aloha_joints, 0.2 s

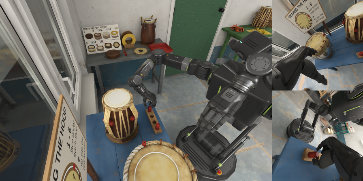R joints 104 70 -97 96 -51 91 54, 423 -321 64, 16 22 -96, -81 58 0, 20, tips 15 22 125, 15 71 125, 6 44 74, -10 40 66, -22 39 60. L joints 140 28 -78 107 94 -102 79, 439 57 369, 0 0 -100, -100 0 0, 96, tips 15 12 123, 21 -106 124, 4 -106 125, -13 -107 122, -28 -104 102. Torso joints 143. Base. Camera 842 185 802, -39 -63 -67, -84 54 -2
[2.441, 0.491, -1.358, 1.868, 1.632, -1.775, 1.383, 1.00, 0.015, 0.012, 0.123, 0.021, -0.106, 0.124, 0.004, -0.106, 0.125, -0.013, -0.107, 0.122, -0.028, -0.104, 0.102, 1.815, 1.226, -1.689, 1.674, -0.892, 1.588, 0.945, 0.21, 0.015, 0.022, 0.125, 0.015, 0.071, 0.125, 0.006, 0.044, 0.074, -0.010, 0.040, 0.066, -0.022, 0.039, 0.060, 0.143, 0.000, 0.000, 0.000]

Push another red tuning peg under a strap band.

[2.441, 0.492, -1.358, 1.868, 1.632, -1.775, 1.383, 1.00, 0.015, 0.012, 0.123, 0.021, -0.106, 0.124, 0.004, -0.106, 0.125, -0.013, -0.107, 0.122, -0.028, -0.104, 0.102, 1.811, 1.226, -1.689, 1.674, -0.895, 1.584, 0.942, 0.21, 0.015, 0.023, 0.125, 0.015, 0.071, 0.125, 0.006, 0.044, 0.074, -0.010, 0.040, 0.066, -0.021, 0.039, 0.059, 0.143, 0.000, 0.000, 0.000]
